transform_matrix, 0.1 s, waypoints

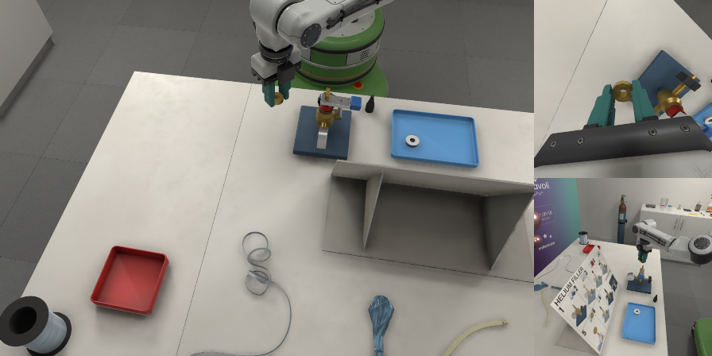R 812 -57 127, 0 0 -100, -73 68 0, 29. Base. Camera 1488 98 829, -54 -15 -83, -22 97 -3
matrix: -0.679 -0.734 -0.003 0.812 -0.734 0.679 -0.003 -0.057 0.004 0.000 -1.000 0.127; gripper: 0.029
base: 0.000 0.000 0.000

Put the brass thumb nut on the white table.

matrix: -0.824 -0.566 -0.002 0.813 -0.566 0.824 -0.005 -0.069 0.004 -0.003 -1.000 0.077; gripper: 0.000
